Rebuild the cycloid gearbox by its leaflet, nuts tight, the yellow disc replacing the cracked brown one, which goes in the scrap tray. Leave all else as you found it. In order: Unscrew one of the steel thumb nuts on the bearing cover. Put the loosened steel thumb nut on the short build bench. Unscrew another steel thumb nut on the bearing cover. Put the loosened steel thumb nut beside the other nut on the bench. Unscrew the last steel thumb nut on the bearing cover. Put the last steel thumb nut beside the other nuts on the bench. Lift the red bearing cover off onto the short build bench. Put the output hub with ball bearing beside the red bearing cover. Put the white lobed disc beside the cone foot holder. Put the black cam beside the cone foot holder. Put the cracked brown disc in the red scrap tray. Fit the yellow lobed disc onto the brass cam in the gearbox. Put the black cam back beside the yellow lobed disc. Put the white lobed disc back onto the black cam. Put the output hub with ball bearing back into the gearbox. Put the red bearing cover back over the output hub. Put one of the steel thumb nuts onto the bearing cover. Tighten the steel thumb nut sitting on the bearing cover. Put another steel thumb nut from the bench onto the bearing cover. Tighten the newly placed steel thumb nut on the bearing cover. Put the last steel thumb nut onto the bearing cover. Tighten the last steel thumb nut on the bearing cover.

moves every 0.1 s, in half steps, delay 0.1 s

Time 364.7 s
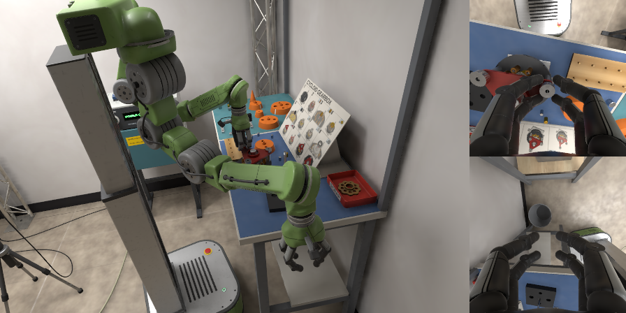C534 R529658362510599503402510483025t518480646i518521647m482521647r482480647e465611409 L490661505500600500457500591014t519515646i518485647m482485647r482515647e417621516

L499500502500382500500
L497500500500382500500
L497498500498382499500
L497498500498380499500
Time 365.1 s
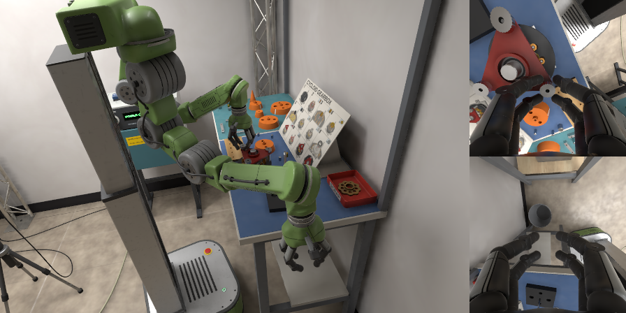C534 R529658362510599503402510483025t518480646i518521647m482521647r482480647e465611409 L490661505500600500401500515014t519515646i518485647m482485647r482515647e418625516

L497498503500390500500
L496500502500430500500
L497500500500474500500
hold
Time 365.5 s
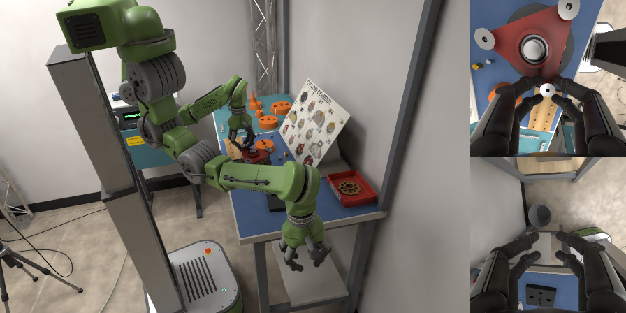C534 R529658362510599503402510483025t518480646i518521647m482521647r482480647e465611409 L490661506500600500407500462014t519515646i518485647m482485647r482515647e419626515

hold
L499498502500504500500t500498500i500503500m500503500r500497500
Lt500495500i500505500m500505500r500495500
L497498500500506500500i500505500m500505500r500494500e498494499
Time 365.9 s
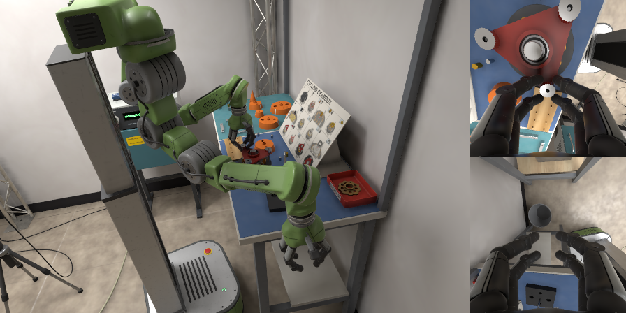C534 R529658362510599503402510483025t518480646i518521647m482521647r482480647e465611409 L490661505500600500407500464011t519514646i518486647m482486647r482513647e419626515

L497498500500506500500t500495500i500505500m500505500r500494500
L496500502500506500500t500495500i500505500m500505500r500494500
L496500502500506500500t500495500i500506500m500505500r500495500
L499500502501506498500t500499500i500502499m500502499r500497499
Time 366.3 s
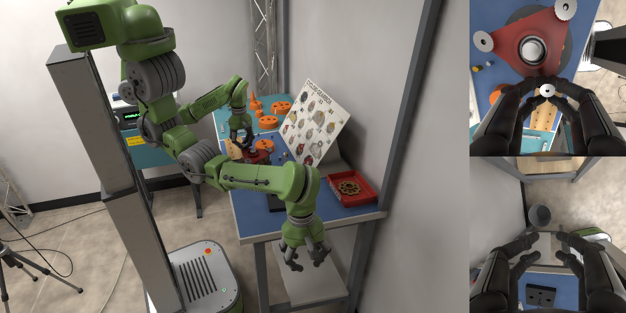C534 R529658362510599503402510483025t518480646i518521647m482521647r482480647e465611409 L490661505500600500405500467000t519507647i518492647m482492647r482507647e419625515

L499500502501512498500t500495498i500509497m500508497r500492497
L497500500500550500500t500491496i500514494m500513494r500486494
L497498500500592500500t500493497i500511495m500511495r500488495
L499498502498614499500t499493497i500511495
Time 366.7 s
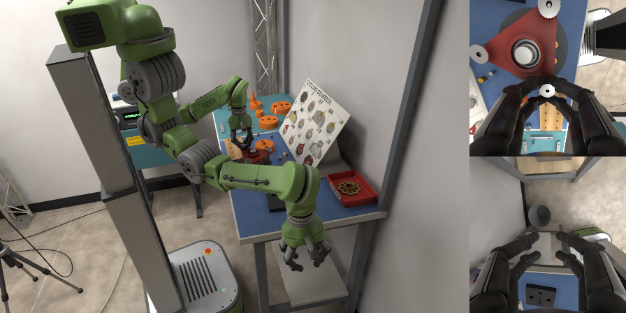C534 R529658362510599503402510483025t518480646i518521647m482521647r482480647e465611409 L490661505500600500400500493000t519506646i518494647m482494646r482505647e418625515

L497498500498618499500t499492497i500512494m500512495r500487494
L497498500500616500500t499491496i500514493m500513494r500486493
L497498500500618500500m500514494r500485493
L497498500500618500500i500515493
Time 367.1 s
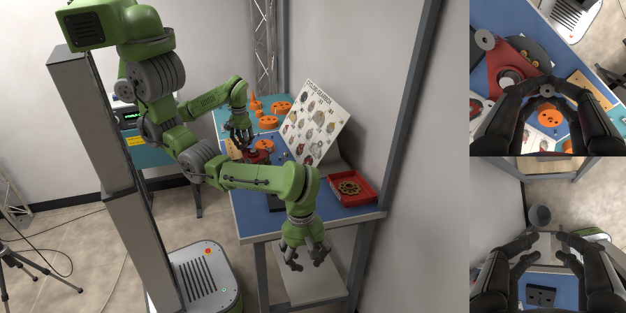C534 R529658362510599503402510483025t518480646i518521647m482521647r482480647e465611409 L490661505500600500438500578000t519505647i518494647m482494646r482505647e417620516

L497500500500616500500
L497498500500618500500
L497498500500618500500
L496500502500618500500
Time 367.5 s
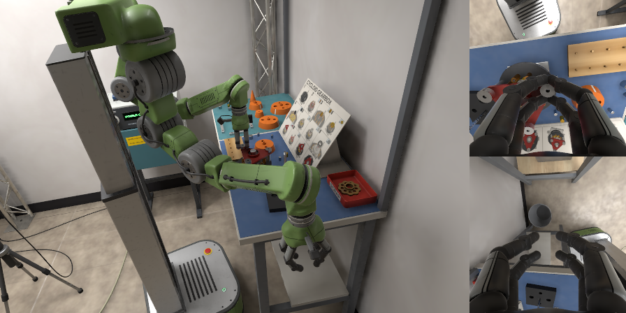C534 R529658362510599503402510483025t518480646i518521647m482521647r482480647e465611409 L490661505499600500520500598000t519505647i518494647m482494647r482505647e416616516

L496500502500616500500
L497500500500618500500
L497498500500616500500
L496498502498618499500
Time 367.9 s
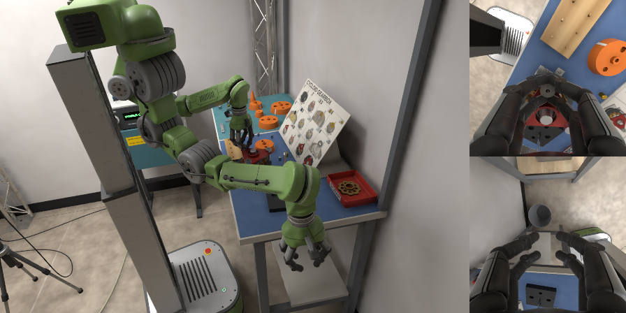C534 R529658362510599503402510483025t518480646i518521647m482521647r482480647e465611409 L490661505499600500581501558000t519505647i518494647m482494647r482505647e416613516

L496500502498618499500
L497500500501618498500e497496500
L497498500501616498500e500504500
L496498502500618500500
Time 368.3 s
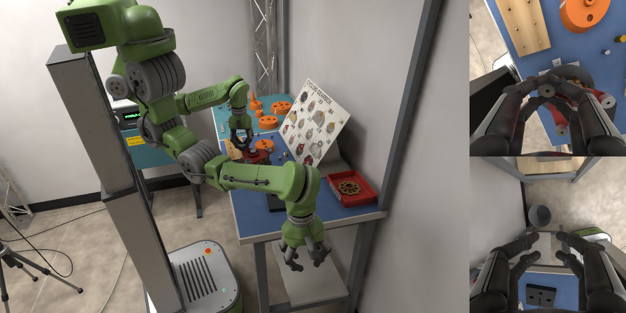C534 R529658362510599503402510483025t518480646i518521647m482521647r482480647e465611409 L490661505500600501594500466000t519505647i518494647m482494647r482505647e415611516

L497500503500618500500e500498500
L499500502500618500500e500502500
L497498500500618500500e500502500
L497498500500618500500e500500500
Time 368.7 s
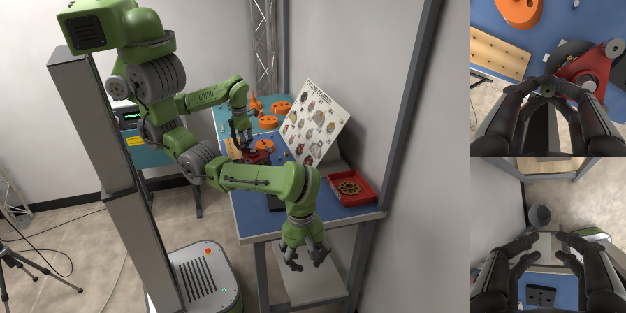C534 R529658362510599503402510483025t518480646i518521647m482521647r482480647e466611409 L490661505500600501534501406000t519505647i518494647m482494647r482505647e415610516

L499500502500610500500
L496500502500570500500
hold
L497500500498504499500t500492496i500513494m500512494r500487493
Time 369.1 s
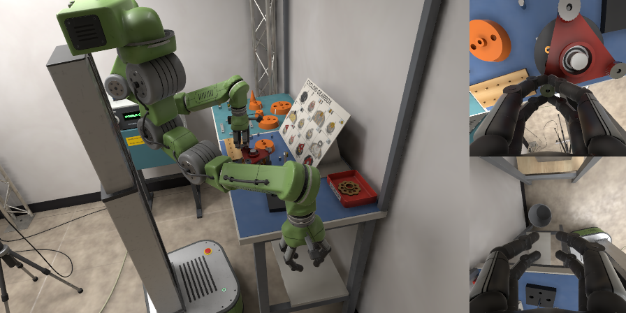C534 R529658362510599503402510483025t518480646i518521647m482521647r482480647e466611409 L490661505500600501483501402000t519505647i518494647m482494647r482505647e414609516

Lt500491496i500514494m500513494r500485493
Lt500494497i500511495m500510496r500489495
Li500510495
L499498502500498500500t500498498i500506496m500505497r500494496
L499498502500488500500t500504500i500498499m500497499r500503499
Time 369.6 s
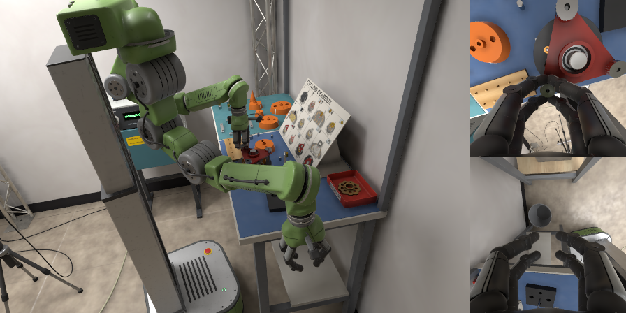C534 R529658362510599503402510483025t518480646i518521647m482521647r482480647e466611409 L490661505500600500483500402000t519506646i518494647m482494647r482506647e414610516

L497498500500448500500t500509500i500492500m500492500r500508499
L497498500500406500500i500492500m500492500r500508500
L499500502500386500500i500492500m500493500r500507500
L497500503500382500500i500496500m500497500
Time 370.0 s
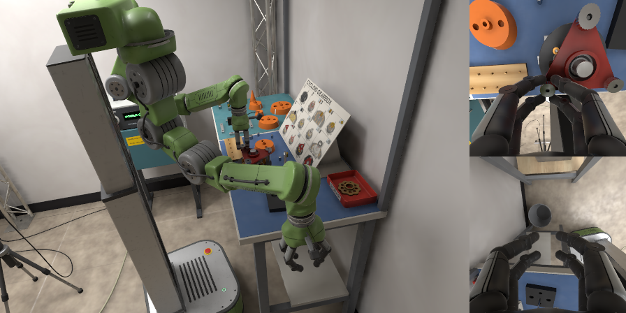C534 R529658362510599503402510483025t518480646i518521647m482521647r482480647e466611409 L490661505500600500519500402009t519513646i518488646m482488646r482511646e415611516

L496498502500382500500
L497498500500380500500
L497500500500380500500
L497500500500382500500
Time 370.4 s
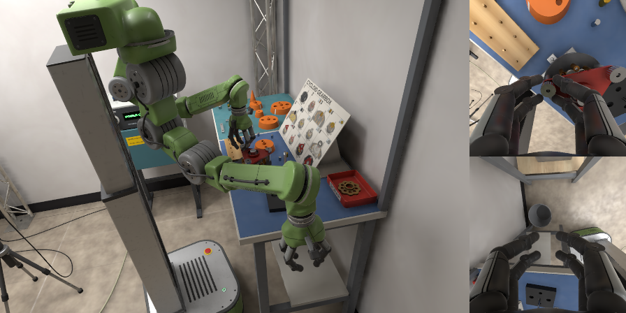C534 R529658362510599503402510483025t518480646i518521647m482521647r482480647e466611409 L490661505500600500592500461014t519515646i518485646m482485646r482515646e416617516

L497498500500382500500
L499498502500382500500
L499500502500382500500e503506500
L499500502500382500500
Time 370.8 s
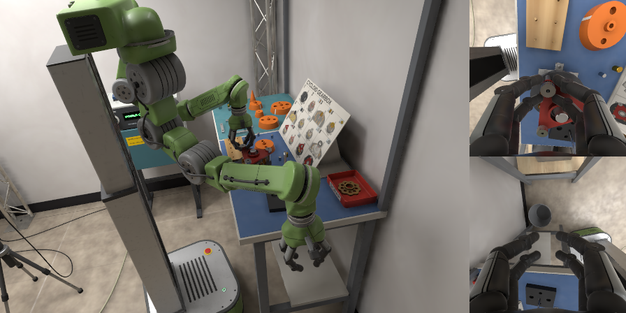C534 R529658362510599503402510483025t518480646i518521647m482521647r482480647e466611409 L490661506500600500593500536014t519515646i518485646m482485646r482515646e417621516

L497500500500382500500e500502500
L497500500500380500500e500500500
L497498500500380500500e500498500
L497500500500380500500e500500500
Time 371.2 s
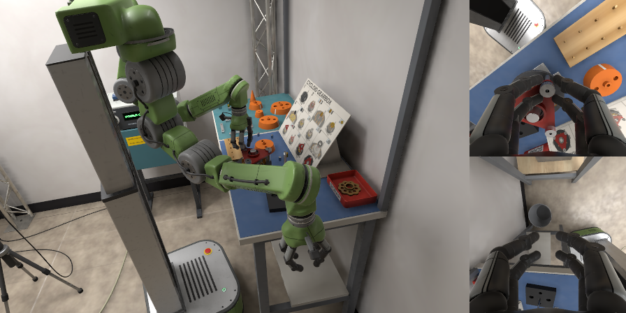C534 R529658362510599503402510483025t518480646i518521647m482521647r482480647e465611409 L490661506500600500522500598014t519515646i518485646m482485646r482515646e417621516

L497500500498382499500e500500500
L497500500498382499500e500502500
L496498502500382500500e500502500
L497498503500380500500e500498500
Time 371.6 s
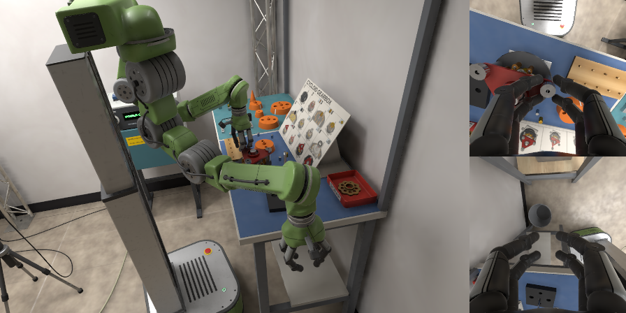C534 R529658362510599503402510483025t518480646i518521647m482521647r482480647e465611409 L490661505500600500439500579014t519515646i518485646m482485646r482515646e417621516

L499498502500380500500e500500500
L497500500500382500500e500502500
L497500500500382500500e500502500
L497498500500390500500
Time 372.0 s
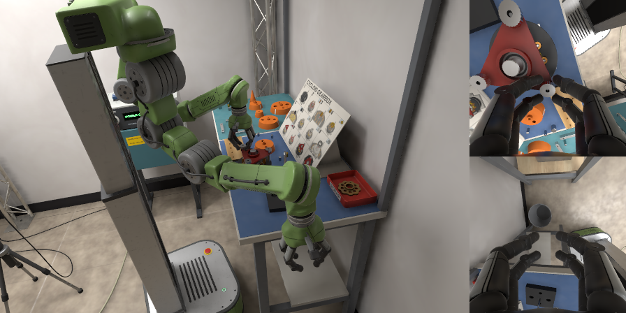C534 R529658362510599503402510483025t518480646i518521647m482521647r482480647e465611409 L490661506500600500401500515014t519515646i518485646m482485646r482515646e417621516

L499498502498430499500
L497498500498472499500
hold
hold
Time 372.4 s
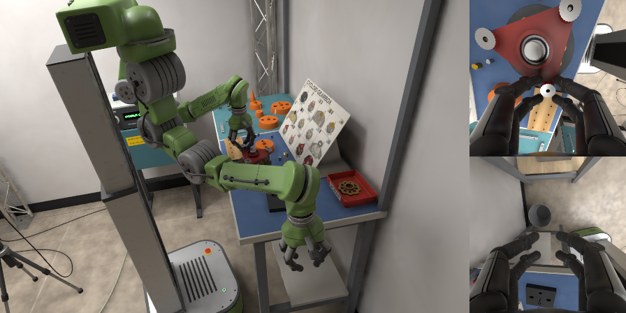C534 R529658362510599503402510483025t518480646i518521647m482521647r482480647e465611409 L490661505500600500408500462014t519515646i518485646m482485646r482515646e418622516

L499500502501504498500t499498500i500502500m500502500r500498500
L499500502501506498500t499496500i500504500m500504500r500496500
L497498500500506500500t500496500m500504500
L497498500500506500500t500496500i500504500m500504500r500496500
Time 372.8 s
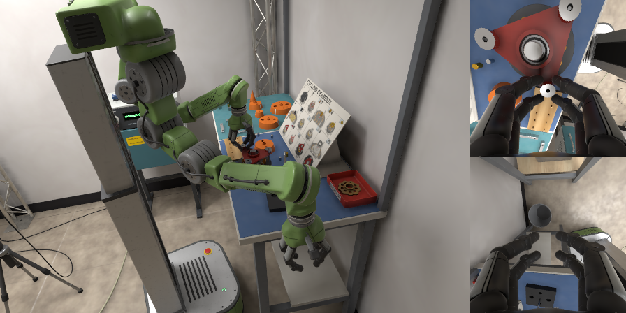C534 R529658362510599503402510483025t518480646i518521647m482521647r482480647e465611409 L490661506500600500407500464011t518513646i518486646m482487646r482514646e417623516

L497500503500506500500t500496500i500504500m500504500r500496500
L497500503500506500500t500496500i500504500m500504500r500496500
L497498500500506500500t500496500i500504500m500505500r500496500
L497498500500512500500t500496500i500505500m500505500r500496500
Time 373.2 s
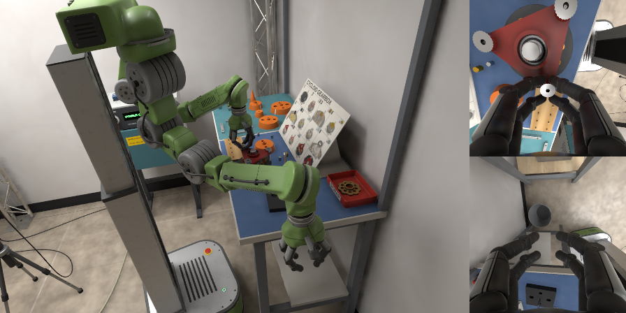C534 R529658362510599503402510483025t518480646i518521647m482521647r482480647e465611409 L490661506500600500405500468002t518508647i518491646m482491646r482509646e417622516

L499500502500550500500t500499500i500501500m500501500r500499500
L499500502500592500500t500497498i500505497m500505497r500495497
L497500500500614500500t500491496i500512495m500512495r500488495
L496500502500618500500t500490495i500515493m500514493r500485493
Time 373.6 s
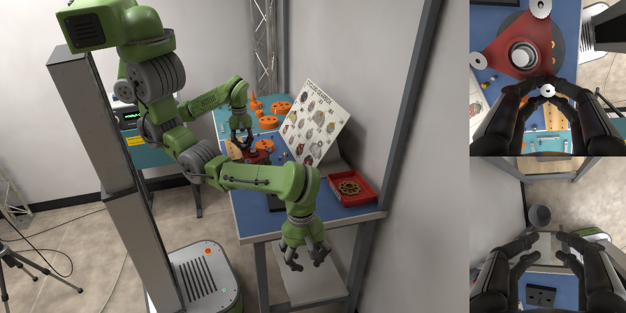C534 R529658362510599503402510483025t518480646i518521647m482521647r482480647e465611409 L490661506500600500400500503000t519506647i518492647m482494646r482507646e417621516

L496498502500616500500t500491496i500514494r500486494
L497498500500616500500m500513494
L497500500500618500500
L497500500498618499500
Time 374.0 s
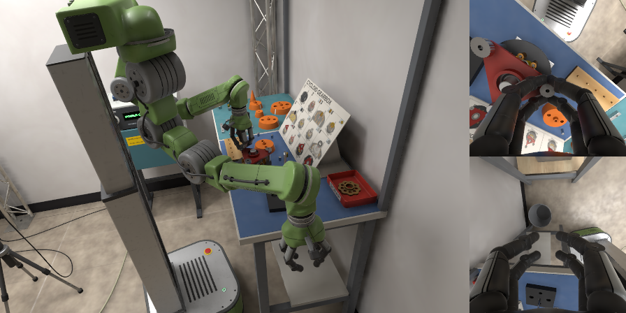C534 R529658362510599503402510483025t518480646i518521647m482521647r482480647e465611409 L490661505500600500446500584000t519504646i518493646m482495646r482506646e416616516

L496498502500618500500
L496498502500618500500
L497500500500618500500
L497500500500618500500
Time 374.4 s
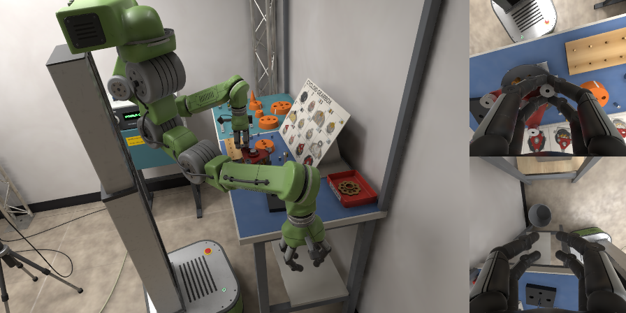C534 R529658362510599503402510483025t518480646i518521647m482521647r482480647e465611409 L490661505500600500530500595000t519504646i518493646m482495646r482506646e415612516

L496498502500618500500
L497498503500618500500e500496500
L499500502500616500500
L499500502500616500500
